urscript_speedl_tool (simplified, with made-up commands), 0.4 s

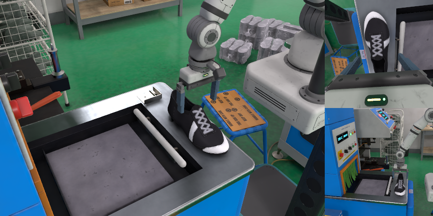R 106 543 741, 0 100 0, -85 0 -52, 110. Camera 1509, 0 61 79, 100 0 0

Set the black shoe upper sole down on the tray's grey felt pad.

speedl(in_tool([-0.004, -0.005, 0.140, 0.01, 0.00, -0.06]), a=5)
rq_move(32)
